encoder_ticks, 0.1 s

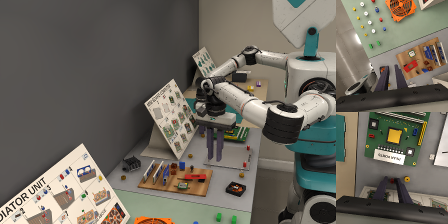R joints 95 35 -117 80 -81 67 -137, 532 -230 17, 0 0 -100, 0 100 0, 31. L joints 104 71 -96 122 98 -94 -53, 370 309 168, 0 0 -100, 97 -23 0, 20. Torso joints 401. Base. Camera 200 1303 722, 30 -88 -36, -95 -31 -3
3132,2444,711,2961,1128,2807,486,31,3233,2857,958,3434,3161,977,1450,20,401,0,0,2048

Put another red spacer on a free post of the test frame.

3132,2443,711,2961,1128,2807,486,0,3233,2857,958,3434,3161,977,1450,20,401,0,0,2048
